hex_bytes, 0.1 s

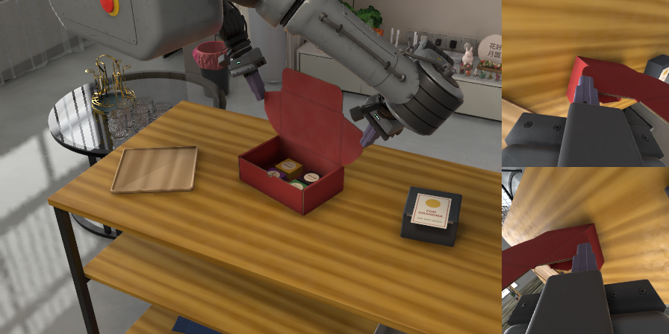R 245 756 1264, -25 88 40, 51 47 -72, 0. L -5 757 1529, 38 88 -28, 69 -47 -55, 0. Base. Camera 933, -2 54 84, 100 4 0

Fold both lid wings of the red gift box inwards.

7D180380F7FA7F37ECFF97CF7FC80C8037F5818FFF800800800
